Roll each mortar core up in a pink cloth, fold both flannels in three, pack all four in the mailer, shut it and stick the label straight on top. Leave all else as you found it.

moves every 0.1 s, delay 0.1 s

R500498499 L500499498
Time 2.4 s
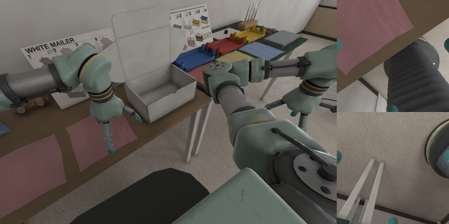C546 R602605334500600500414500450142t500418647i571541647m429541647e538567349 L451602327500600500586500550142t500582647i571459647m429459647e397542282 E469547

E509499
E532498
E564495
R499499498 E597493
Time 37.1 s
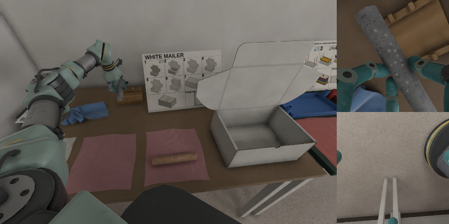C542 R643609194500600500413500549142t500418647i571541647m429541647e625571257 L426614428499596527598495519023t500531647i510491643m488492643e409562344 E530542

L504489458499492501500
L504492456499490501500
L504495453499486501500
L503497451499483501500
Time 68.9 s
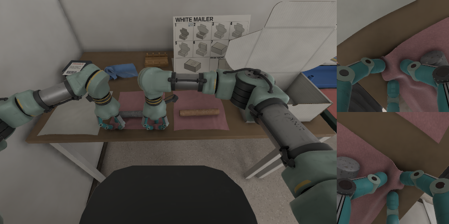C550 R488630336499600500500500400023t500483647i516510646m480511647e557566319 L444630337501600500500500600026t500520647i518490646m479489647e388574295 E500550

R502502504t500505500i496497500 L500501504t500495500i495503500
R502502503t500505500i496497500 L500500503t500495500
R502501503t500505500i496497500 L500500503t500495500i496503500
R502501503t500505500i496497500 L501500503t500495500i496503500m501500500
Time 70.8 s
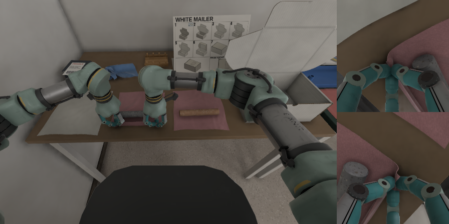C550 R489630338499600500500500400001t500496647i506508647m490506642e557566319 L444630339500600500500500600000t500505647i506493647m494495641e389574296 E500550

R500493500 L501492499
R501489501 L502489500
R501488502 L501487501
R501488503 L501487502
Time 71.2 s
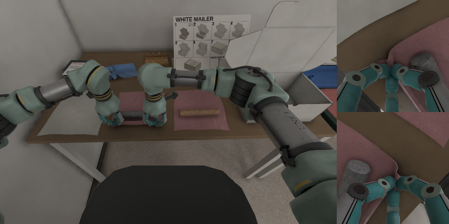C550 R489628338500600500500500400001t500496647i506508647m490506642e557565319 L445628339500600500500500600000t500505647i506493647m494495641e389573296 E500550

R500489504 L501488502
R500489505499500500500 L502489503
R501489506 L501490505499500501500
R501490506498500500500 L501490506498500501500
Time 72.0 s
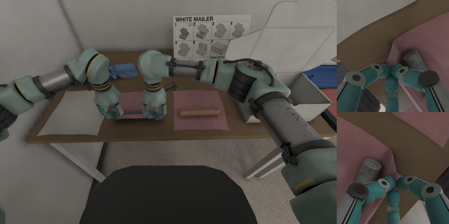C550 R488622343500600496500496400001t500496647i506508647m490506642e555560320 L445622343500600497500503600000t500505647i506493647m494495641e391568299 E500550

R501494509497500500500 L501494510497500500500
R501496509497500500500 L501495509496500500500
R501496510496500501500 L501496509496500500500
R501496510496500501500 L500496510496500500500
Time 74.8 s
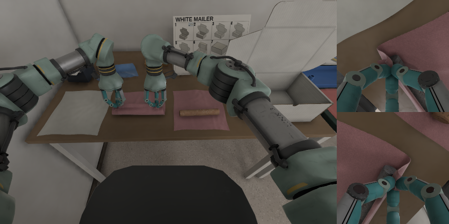C550 R488620357500599484500484401001t500496647i506508647m490506642e542560319 L445620357500599485500515599000t500505647i506493647m494495641e403562308 E500550

R501501507502500500500 L501501507
R501501506502500500500 L501501507502500501500
R501501506502500500500 L501501507502500501500
R502502506502500500500 L501502507502500500500
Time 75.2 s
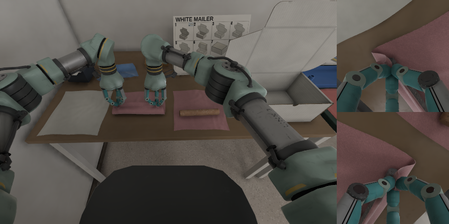C550 R488621360500599486500486401001t500496647i506508647m490506642e539560318 L445621360500599486499514599000t500505647i506493647m494495641e405562309 E500550

R502502506502500500500 L501502507502500500500
R501503506502500500500 L500503506502500500500
R501502504502500500500 L501502505
R501502502502500500500 L500502503502500500500
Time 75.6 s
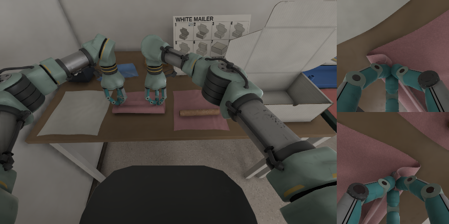C550 R488622363500599488500488401001t500496647i506508647m490506642e537560318 L445622363500599488500512599000t500505647i506493647m494495641e407563310 E500550

L501500502
L501499500
hold
hold
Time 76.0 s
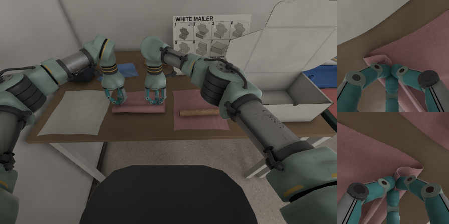C550 R488623364500599490500490401001t500496647i506508647m490506642e536561317 L445623364500599490500510599000t500505647i506493647m494495641e407563310 E500550

hold
hold
hold
R502498497
hold
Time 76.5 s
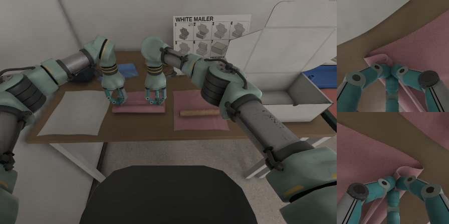C550 R488623364500599490500490401001t500496647i506508647m490506642e536561317 L445623364500599490500510599000t500505647i506493647m494495641e407563310 E500550

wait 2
Rt500522486i475481479m517490489 Lt500478486i474518479m512509491
Rt500513491i483485486m511493494 Lt500487491i483513486m507505496
Rt500495498i500495496m499500501 Lt500504497i500503496m495499502
Rt500485500i512503500m491505504 Lt500516499i512496499m487494505
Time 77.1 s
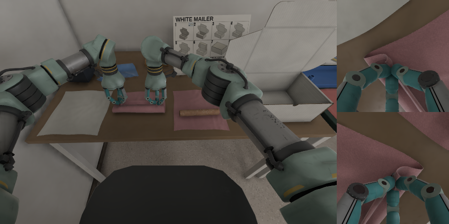C550 R488623364500599490500490401001t500495647i506508647m490505643e537561318 L445623364500599490500510599000t500506647i506494647m494495641e407563310 E500550

Rt500482500i515505500m489507504 Lt500517500i514494500m485493506
Rt500485501i514506502 Li513494502m489494504
Rt500494500i506503501m496503501 Lt500505501i506497502m496498502
Li502499501
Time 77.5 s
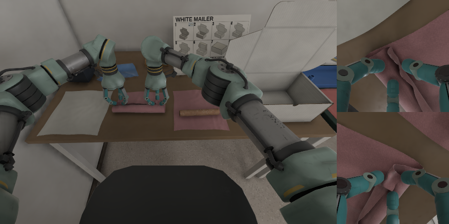C550 R488623364500599490500490401030t500476646i520511646m480511646e537561318 L445623364500599490500510599030t500523646i519489646m480489647e407563310 E500550

Rt500501500 Lt500499500
Rt500502499i496498499m503498499 Lt500499500
Rt500505498i493496497m506496497
R501498498t500500501i500501500m499500500 L501498499
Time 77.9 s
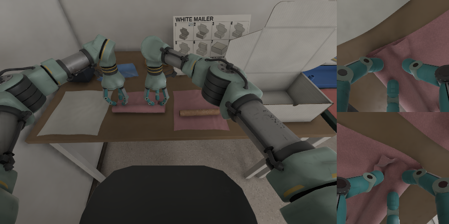C550 R488623364500599490500490401028t500477646i519511646m481511646e537561318 L445623364500599490500510599030t500523646i520488647m480489647e407563310 E500550

R501497499t500499501i503502501 L501497500
R501496499m497502502 L501496500
R501495500 L501495500
R502494499 L501494500
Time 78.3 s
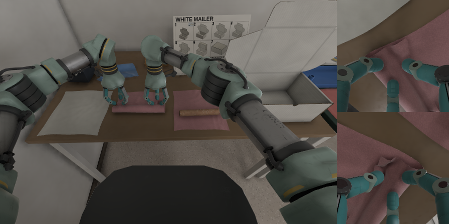C550 R488622364500599489500489401030t500477646i520512646m480511646e536561317 L445622364500599490500510599030t500523646i520488647m480489647e407563310 E500550

R502493499 L501493500
R502491499 L501492500
R501490500 L501491500
R501490499 L501490499
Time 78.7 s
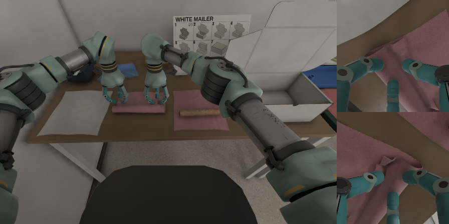C550 R488620364500599489500489401030t500477646i520512647m480511647e536560318 L445620365500599490500510599030t500523646i520488647m480489647e407562310 E500550

R501491498 L501490499
R502493498
hold
L501498498
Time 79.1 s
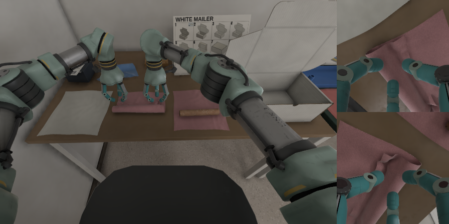C550 R488618365500599490500490401030t500477646i520512647m480511647e536558318 L445618365500599490500510599030t500523646i520488647m480489647e407560311 E500550

hold
hold
R507495493502500501500t500496500i504502500m496502500 L506495494502500500500t500504500i503498499m497498499
R514492488504500501500t500495500m495503500 L513492490504500500500t500505500i504498499m496497499e498504499
R525487483506500500500 L523488483506500500500i503498500e497506498
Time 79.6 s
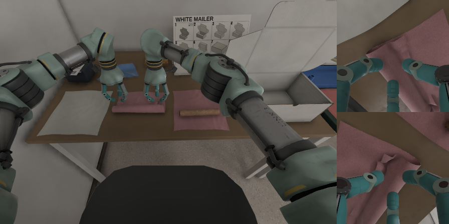C550 R489618364500599490500490401032t500476646i521512647m480512647e537558318 L445617364500600490500510600032t500524647i521488647m480488647e407560310 E500550

R533486478507500500500m498501500 L532486479507500500500
R539487476506500500500 L538487476506500500500
R543492475504500500500 L542491476505500500500
R548496475 L546496476
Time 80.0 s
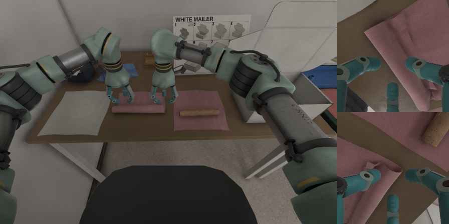C550 R499614358500600498500498400039t500472646i524514647m476514647e558556320 L455614358500600498500502600039t500528646i524486647m476486646e406562309 E500550

R552498476500500500500 L550498476
R554500476 L554500476
R555501476 L555500476
R556502476 L556501477e541509513
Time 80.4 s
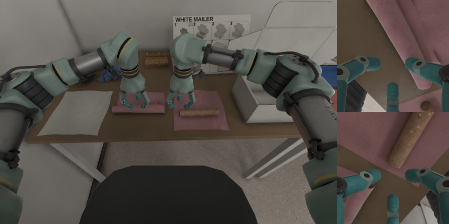C550 R516613350499600501500501400039t500472646i524514647m476514647e579556317 L471613350500600501500499600039t500528646i524486647m476486646e413563313 E500550

R556502477 L556501477e542506512
R555502479 L555502478e543503511
R554503480 L554503479
R552504481 L552505481
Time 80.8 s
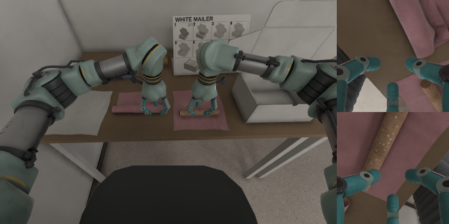C550 R535614342499600500500500400039t500472646i524514647m476514647e598556310 L491614343500600500500500600039t500528646i524486647m476486646e426565317 E500550

R548506483 L549507484
R539510488 L539510488
R528513492 L528513492e526504501
R519516495 L518517495e518505500
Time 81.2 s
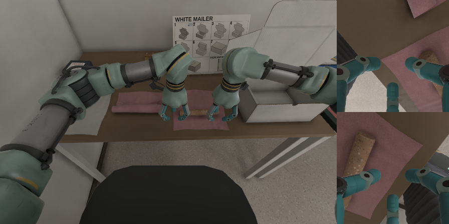C550 R552617337499600500500500400039t500472646i524514647m476514647e613558300 L508616337500600500500500600040t500528646i524486647m476486646e441567319 E500550

R513518496 L513518496
R509517497 L508517497
R505514498 L505514497
R502508498 L502508498
